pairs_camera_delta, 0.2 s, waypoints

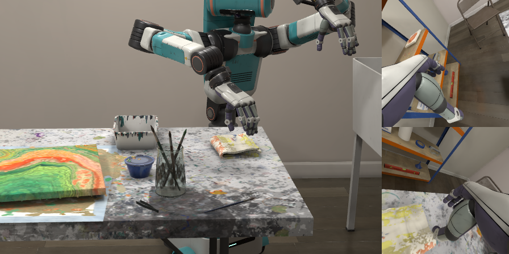R 148 3 1818, 5 97 25, 79 11 -60, 60, tips 15 10 122, 21 85 123, 4 85 123, -13 85 120, -28 86 105. L 442 -242 1976, 0 96 27, -57 -23 79, 93, tips 15 10 122, 21 -103 119, 4 -105 123, -13 -106 119, -28 -102 98. Camera 1355, 0 -96 -27

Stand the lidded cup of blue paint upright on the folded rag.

R: position x=-3 y=+3 z=-12 rotation rx=-0.3 ry=+2.7 rz=+1.4 grip=-1 thumb thumb_x=+0 thumb_y=+0 thumb_z=+0 index index_x=+0 index_y=+0 index_z=+0 middle middle_x=+0 middle_y=+0 middle_z=+0 little little_x=+0 little_y=+0 little_z=-1 | L: position x=+0 y=+0 z=+0 rotation rx=+0.0 ry=+0.1 rz=+0.0
